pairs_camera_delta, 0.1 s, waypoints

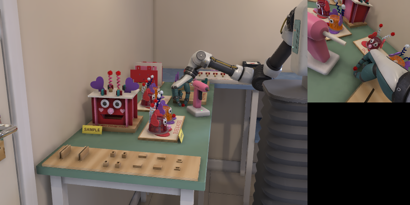R 134 4 1561, 9 100 2, -95 9 -31, 4, tips 15 32 124, 16 59 126, 6 43 74, -10 40 66, -22 39 59. Base. Camera 434, 0 -96 -27

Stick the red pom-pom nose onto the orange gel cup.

position x=+0 y=-5 z=-1 rotation rx=+0.2 ry=+0.0 rz=-0.2 grip=-4 thumb thumb_x=+0 thumb_y=+6 thumb_z=-1 index index_x=+1 index_y=-7 index_z=-2 middle middle_x=+0 middle_y=+0 middle_z=-3 ring ring_x=+0 ring_y=+0 ring_z=-3 little little_x=+1 little_y=+0 little_z=-2 | base forward=+0 left=-1 turn_left=+0.0
